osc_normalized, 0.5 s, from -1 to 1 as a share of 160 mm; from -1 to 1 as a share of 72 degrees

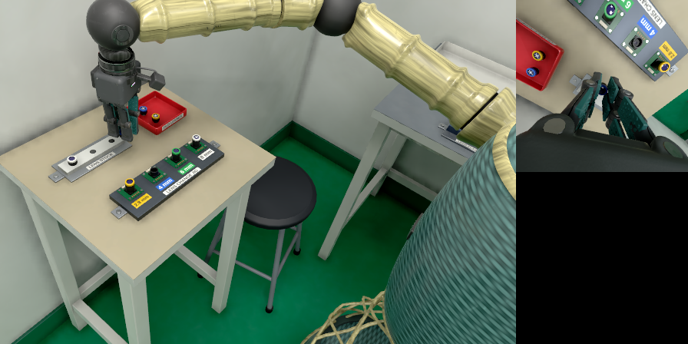R 785 197 885, 1 0 -100, -36 93 0, 13. Base. Camera 230 625 1480, 33 -63 -71, -80 -59 15

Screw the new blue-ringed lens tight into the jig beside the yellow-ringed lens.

[-0.526, 0.033, -0.079, 0.002, -0.004, 0.433, 0.84, 0.000, 0.000, 0.000]
